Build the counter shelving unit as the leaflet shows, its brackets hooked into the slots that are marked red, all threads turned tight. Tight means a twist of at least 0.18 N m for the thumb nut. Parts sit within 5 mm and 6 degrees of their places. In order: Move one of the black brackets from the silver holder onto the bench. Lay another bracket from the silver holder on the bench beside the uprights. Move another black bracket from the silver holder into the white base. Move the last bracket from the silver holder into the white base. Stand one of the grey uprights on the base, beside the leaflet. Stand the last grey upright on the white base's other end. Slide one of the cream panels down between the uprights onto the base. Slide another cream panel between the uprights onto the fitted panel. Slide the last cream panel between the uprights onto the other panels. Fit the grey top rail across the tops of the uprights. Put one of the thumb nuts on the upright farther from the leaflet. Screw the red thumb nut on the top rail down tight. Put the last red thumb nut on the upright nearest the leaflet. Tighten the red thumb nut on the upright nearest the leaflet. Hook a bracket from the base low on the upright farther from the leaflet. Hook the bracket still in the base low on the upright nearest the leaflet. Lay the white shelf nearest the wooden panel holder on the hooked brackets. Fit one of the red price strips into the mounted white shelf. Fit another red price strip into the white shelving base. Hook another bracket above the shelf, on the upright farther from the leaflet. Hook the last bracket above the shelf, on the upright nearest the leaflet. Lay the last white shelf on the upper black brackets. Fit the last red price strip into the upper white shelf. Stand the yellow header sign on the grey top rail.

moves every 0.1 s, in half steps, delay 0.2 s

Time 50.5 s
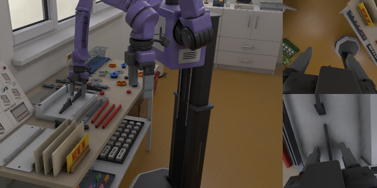C525 R421680634494598479404500527056e438546664 L503597468500600500459500591094e532502536

R508418521501494498500
R508440530501470494500
R509470543500444489500
R506492560499424488500
R499502574497416488500
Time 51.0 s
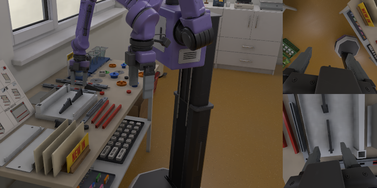C525 R423665639497598479402501517056e445536677 L503597468500600500459500591094e532502536

R492508591492416488500
R485514605489416486500
R481518614485416484500
R476520616484414486500
R459522600482416485500
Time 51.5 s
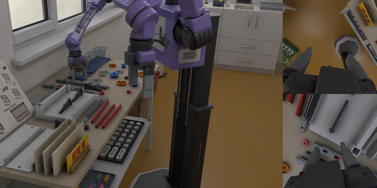C525 R421666657520596479410509457056e455553705 L503597468500600500459500591094e532502536

R439524578480418486500
R418526540478424486500
R404528509475428487500
R416524491478444490500
R451518487
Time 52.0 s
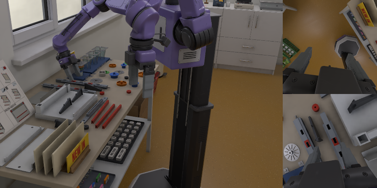C525 R409671675542589484453506412056e449565701 L503597469500600500459500591094e532502536

R481508494
hold
hold
hold
R512522497499498502500
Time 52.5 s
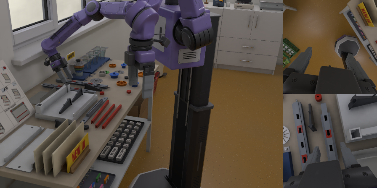C525 R400674674548586485470500404056e440575687 L503597468500600500459500591094e532502536

R527546493499496502500
R539562491
R537560490
R530550492
R521538492
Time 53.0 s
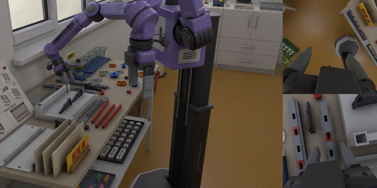C525 R405682673548587486472500404056e440577687 L503597468500600500459500591094e532502536

R513524495
hold
hold
hold
R500498500500500500460
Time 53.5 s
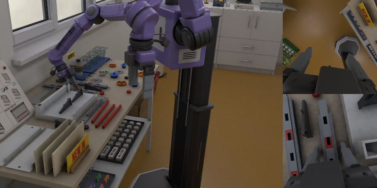C525 R409688672548587486472500404056e440580687 L503597468500600500459500591094e532502536

R500498500500500500460
R500500500500500500460
R500500500500500500490
R500498500500500500490
R500484500500500500490
R500468500
R500448500
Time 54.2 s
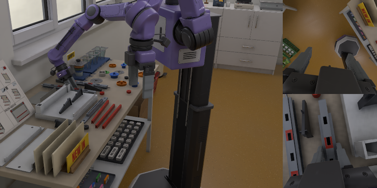C525 R409688672547587486472500404036e440580687 L503597468500600500459500591094e532502536

R503430499
R523404493
R545384483e551420578
R556376464501500503500
R552382447504500506500
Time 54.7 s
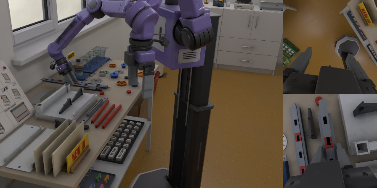C525 R409677671547587486472500404036e443571693 L502597468500600500459500591094e532502536

R533400421507500523500
R515418397512500541500
R497430376515498555500e514444498
R488436365517498560500e489432460
R484438359517500560500e472418426
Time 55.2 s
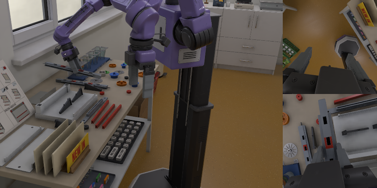C525 R418654659535593490471500404036e455556707 L503597469500600500459500591094e532502536

R483440358517500560500e463406391
R478440359517500560500e465404364
R473444361516498562500e472410338
R457454367519498565500e483424319
R440464374519498570500e493446306
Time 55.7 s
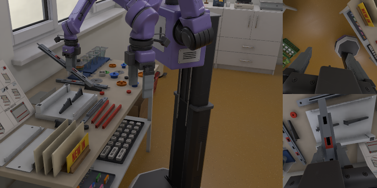C525 R414641629490599504471501404036e449538690 L503597468500600500459500591094e532502536

R416476383521498575500e500478296
R397484388521498580500e507512295
R384490393524498583500e512548297
R385492400523498581500e516576319
R421492427516498558500
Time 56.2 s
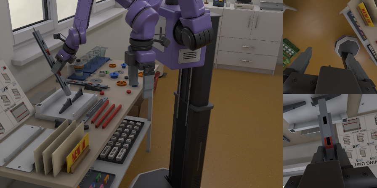C525 R400634603441579518472500404036e447528648 L503597468500600500459500591094e532502536

R461492460
hold
hold
hold
hold
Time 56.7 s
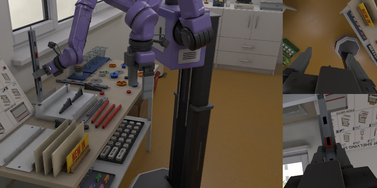C525 R384633589417550524472500404036e450539624 L502597468500600500459500591094e532502536

hold
R501500498
hold
hold
R500498500
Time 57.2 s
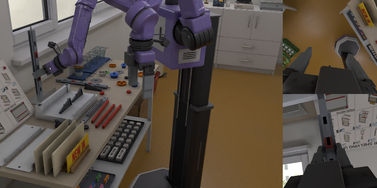C525 R384633589417550524472500404036e450539624 L503597468500600500459500591094e532502536

hold
hold
hold
R496506505500500504500
R490514507501500507500
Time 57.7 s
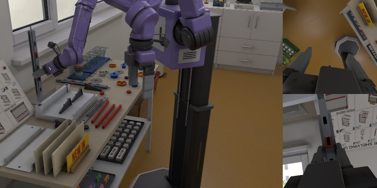C525 R384633589417550524472500404036e450539623 L503597468500600500459500591094e532502536

R490524507
R497526503
R499526502
R502520501
R502512501
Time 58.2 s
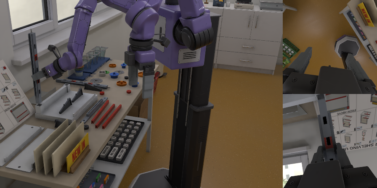C525 R383637590416548524472500404036e449543622 L503597468500600500459500591094e532502536

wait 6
R502498501
hold
hold
R502510501
R502524501
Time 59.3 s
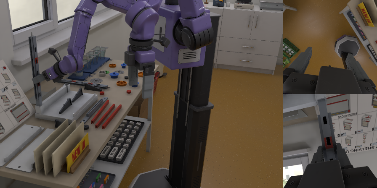C525 R383640590415548524472500404036e449545620 L503597468500600500459500591094e532502536

R503534499e493530492
R501536498
R500530500
R502524501
R502514501
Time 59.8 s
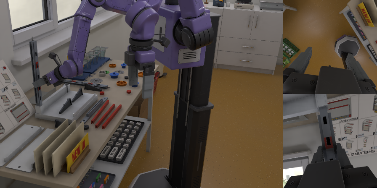C525 R383646590416548524472500404036e448549619 L503597468500600500459500591094e532502536

R502510501
hold
hold
hold
R501498498500500500520
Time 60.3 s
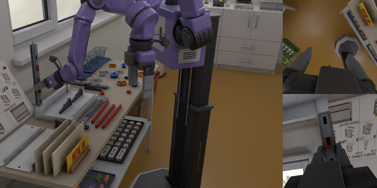C525 R383649590415548524472500404036e447552618 L503597468500600500459500591094e532502536

hold
hold
R504496500
R522486495
R544472489
R562462484
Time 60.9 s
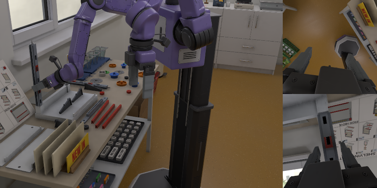C525 R383649590415548524472500404056e447552618 L503597468500600500459500591094e532502536

R566462486496502500500e522458495
R554480502475514502500e510466507
R538500524451528502500e497474521
R526516540433540503500e491478531
R522522545425544501500e486482535
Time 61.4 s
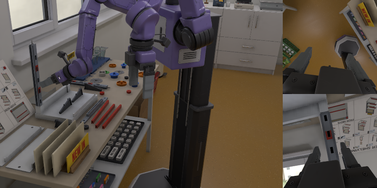C525 R395642587416548523471495404056e452544617 L503597468500600500459500591094e532502536

R522524545425544501500e484482541
R522522545425544501500e482484545
R520522544425546501500e477492551
R514524546425546501500
R508528550428550500500
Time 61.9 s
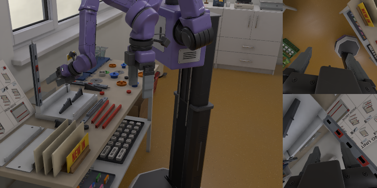C525 R400646596422559520445450433056e449540625 L503597468500600500459500591094e532502536

R503530556429552497500
R498532558432554496500e469508585
R494530561433556494500
R490530561433556494500
R487526562433556494500
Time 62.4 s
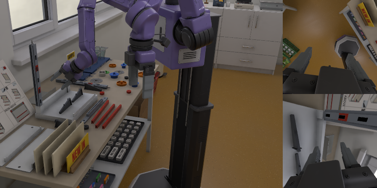C525 R402652607429569513430429493056e443540639 L503597468500600500459500591094e532502536

R484524570435558493500
R482520575441562491500
R479518581442564487500e505524625
R478514582445566486500e515526627
R478512582444566488500
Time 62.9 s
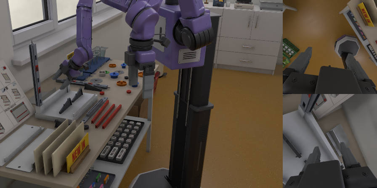C525 R399658622437577506438445556056e439544662 L503597468500600500459500591094e532502536

R476512582444566488500
R476512583444564488500
R476510577447560487500
R485506553462542492500
R493504525
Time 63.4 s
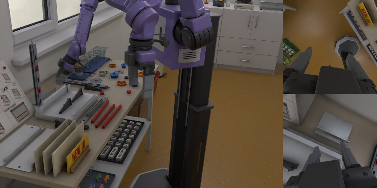C525 R394661640447585501474483595056e444550690 L503597468500600500459500591094e532502536

hold
R500500500
hold
B501500499
B500500490
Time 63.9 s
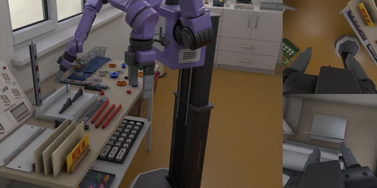C525 R392662646450587496492500600056e449554699 L503597468500600500459500591094e532502536

R500500500 B500500474
R501500503 L499500502 B500500457
R500500504500502500500 L497498503 B500500444
B500500435
L497498503 B500500433
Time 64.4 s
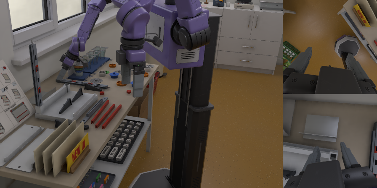C525 R395662657450586499499500600056e455554705 L494597471500600500465500594094e527502537

R501500502 B501500438
B501500448
R500498498 B501500462
L502502496 B501500480
R498498496
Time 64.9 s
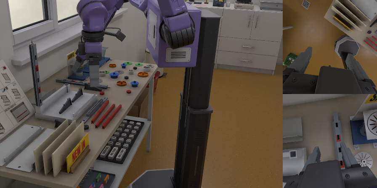C525 R410662691451587511522500598056e480554724 L464597488500600500488500599094e512502544

R499500494 L504502496
R498500496 L502500496
hold
hold
hold
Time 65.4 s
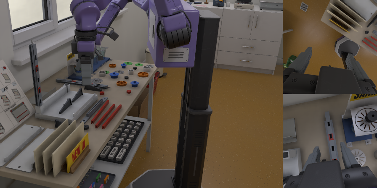C525 R413662695452587513526500597056e484554726 L460597490500600500491500600094e510502545

hold
hold
R506548503 L464532501500526500460
R511588507 L425562503500552500460
R511586507 L395586504500572500460
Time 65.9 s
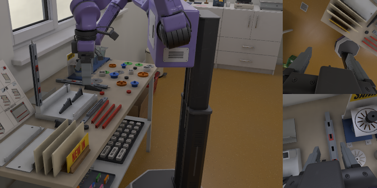C525 R412662695452587513526500597056e483554726 L460597490500600500491500600094e510502545

R504548502 L389592506500578500470
L400590515500578502500
L421582525500578502500
L446568537500580502500e456538474
R502500500 L464558547500580502500e471526483
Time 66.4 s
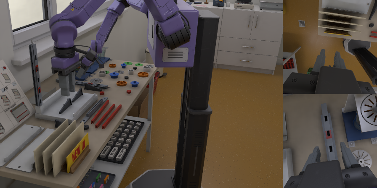C525 R414674696452587513526500597056e479561724 L440613492501600500538500592026e496510533

L479554554500580502500e483518488
L489554557500580502500e489514489
L502560560500580502500e489514489
L512568561500580500500e487516489
L525578561500580500500e483520486
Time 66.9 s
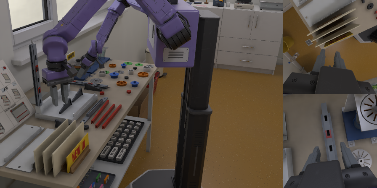C525 R414674696452587513526500597056e479561724 L432627502500600500584500554026e489517529

L531586559500580500500e479524486
L537590558502580500500e475528486
L537586554502574500500
L529560537502552500500
L514530519
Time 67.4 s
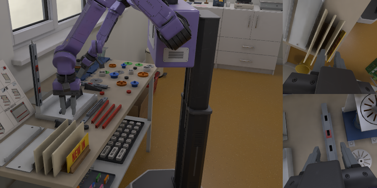C525 R414674696452587513526500597056e479561724 L437644515501600499600499496026e485521526

L503508506500508502500
hold
hold
hold
R484522503
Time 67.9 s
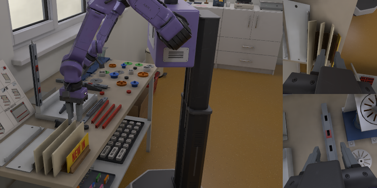C525 R414674696452587513526500597056e479561724 L440652520500600500596500473026e482524525

R469544507
R461562508
R463562509
R471552507
R480538504
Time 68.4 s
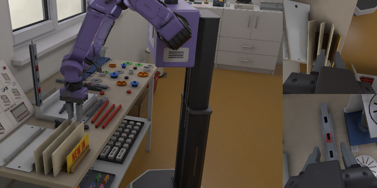C525 R409682697452587513526500597056e475565721 L440652520500600500596500473026e483524525

R490522503
hold
R498502500
hold
hold
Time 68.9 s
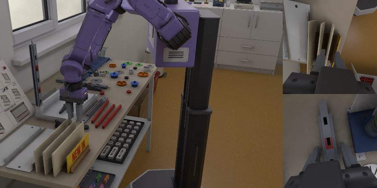C525 R406688698452587513526500597056e470570716 L440652520500600500596500473026e483524525

R500500500500500500460
R500500500500500500460
R500500500500500500460
R500500500500500500490
R500492500500500500490
R500476500500500500490
R500456500
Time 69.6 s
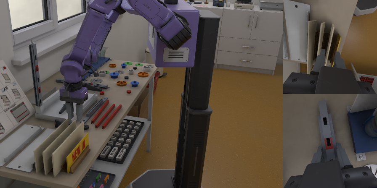C525 R405688698452587513526500597036e470570716 L440652520500600500596500473026e483524525

R502440500 L502498498
R501430492508488501500
R498424480524464500500
R495422467540444500500e492434477
R492422461548432500500e487428467
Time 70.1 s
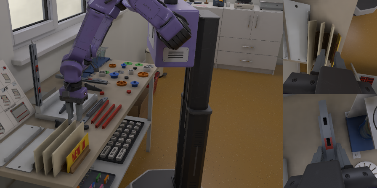C525 R406680698451586513524499597036e473564719 L440652520500600500596500473026e483524525

R492428459550432499500e482430456
R494434461555434497500e477432444
R493440463557436495500e471430425
R493446465561438494500e468436413
R493450463561440492500
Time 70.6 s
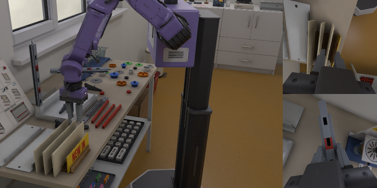C525 R404664690445582516478467592036e470550712 L440652519500600500596500473026e483524525

R493452463563442492500
R494452461563442492500
R494452461563442492500
R494452461561442492500
R492452461561442492500
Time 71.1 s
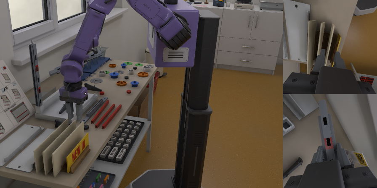C525 R403653682439575525441436548036e465537692 L440652519500600500596500473026e483524525

R492452461561442492500
R492452459563442494500
R492452457563442494500
R494452457561442494500
R494452457561442492500
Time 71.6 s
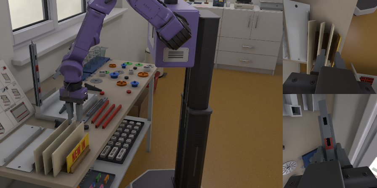C525 R401643674431566529428432485036e465528671 L440652519500600500596500473026e483524525

R494454457561442492500
R498460456563444494500e528486436
R506472452565446494500e518492461
R519486449567450494500e506500480
R527500446569452492500e495510489
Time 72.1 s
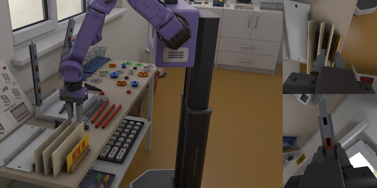C525 R399634664422558526445458428036e471523654 L440652519500600500596500473026e483524525

R528506454557462493500e491514493
R519506472534478497500e492510497
hold
hold
R502498500500500500500
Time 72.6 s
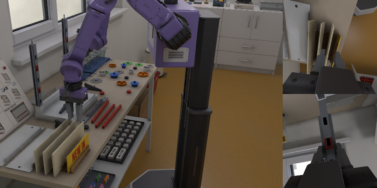C525 R404633654417550524471499404036e471524650 L440652519500600500596500473026e483524525

hold
hold
R492508501
R484520503500500500500
R484528503
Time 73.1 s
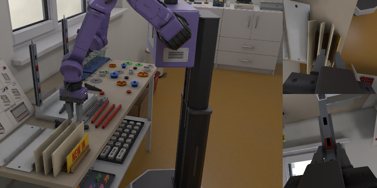C525 R404633654417550524472500404036e471525650 L440652519500600500596500473026e483524525

R492530503
R498526500
R502522500
R502512498
hold
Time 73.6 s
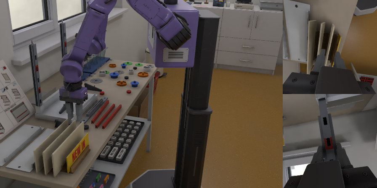C525 R402639655417550524472500404036e467530650 L440652519500600500596500473026e483524525

hold
hold
R500512500
R500524500
R502536500
R500536500
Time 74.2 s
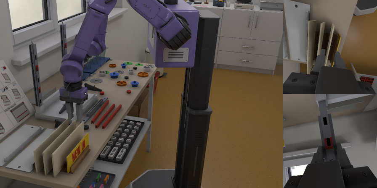C525 R402641655417550524472500404036e466532649 L440652519500600500596500473026e483524525

R502530498
R502522498
R502514498500500500500
R502510500
R502506500
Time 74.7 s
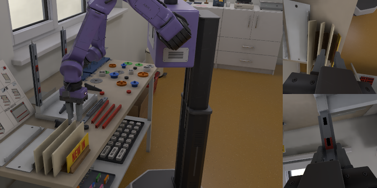C525 R402648655417550524472500404036e462538648 L440652519500600500596500473026e483524525

hold
R502500498
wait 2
R502500500500500498520 L504520500
L506538501
R500498500 L506536503
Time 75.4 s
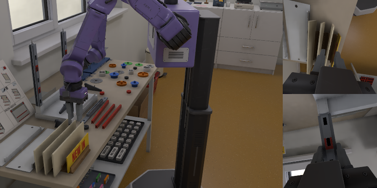C525 R401650655417550524472500404036e461540648 L441652519500600500596500473026e483524525

R502494498
R523484494e505482511
R545472488e508472527
R560460485e514462525
R564462486e519462510
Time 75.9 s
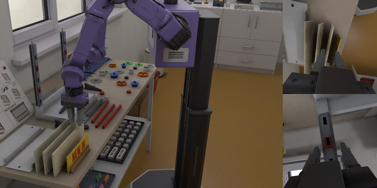C525 R402649654417551524472501404056e462538648 L441657520500600500596500473026e480528525

R558498505e504494498
R552542527e483536492
R548574545e464568497
R548586551e460584500 L498500500
R548586551
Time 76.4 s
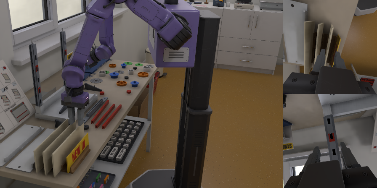C525 R415646654417551524472501404056e463535651 L442657520500600500596500473026e480528525

R546580548
R533554533
hold
hold
R500502500500500500500
